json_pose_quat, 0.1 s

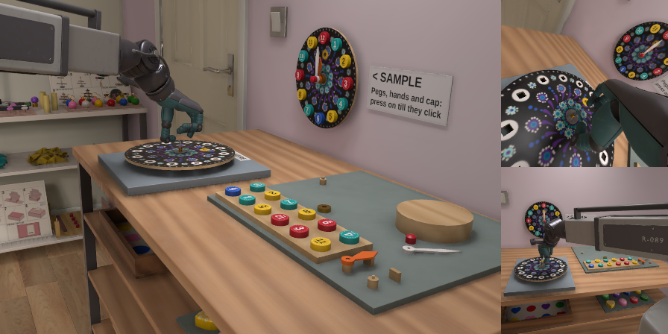R 681 320 71, 5 1 -100, 98 18 5, 17, tips 17 23 104, 17 73 105, 6 36 87, -9 32 78, -18 32 70. Base. Camera 137 -738 350, 55 79 -27, 82 -57 2
{"arm": {"position": [0.681, 0.320, 0.071], "rotation": [0.014, 0.640, 0.768, 0.019], "gripper": 0.017, "thumb": [0.017, 0.023, 0.104], "index": [0.017, 0.073, 0.105], "middle": [0.006, 0.036, 0.087], "ring": [-0.009, 0.032, 0.078], "little": [-0.018, 0.032, 0.070]}, "base": [0.000, 0.000, 0.000]}

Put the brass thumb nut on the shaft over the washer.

{"arm": {"position": [0.690, 0.284, 0.088], "rotation": [0.012, 0.609, 0.793, 0.018], "gripper": 0.016, "thumb": [0.017, 0.024, 0.104], "index": [0.017, 0.072, 0.105], "middle": [0.005, 0.036, 0.087], "ring": [-0.009, 0.031, 0.078], "little": [-0.018, 0.032, 0.071]}}
